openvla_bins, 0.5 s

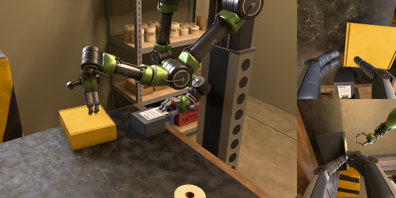R 69 52 1455, -84 24 -48, 0 -90 -44, 0, tips 0 -7 145, 12 6 146, -12 6 147. L -230 36 1261, 0 90 44, -43 -40 81, 36, tips 0 27 145, 12 -26 147, -12 -26 146. Base. Camera 1612, 0 -90 -44

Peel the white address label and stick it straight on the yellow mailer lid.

128 123 125 128 128 128 0 128 128 128 128 128 128 128 128 128 128 128 128 128 128 128 73 128 128 128 128 128 128 128 128 128 128 128 128
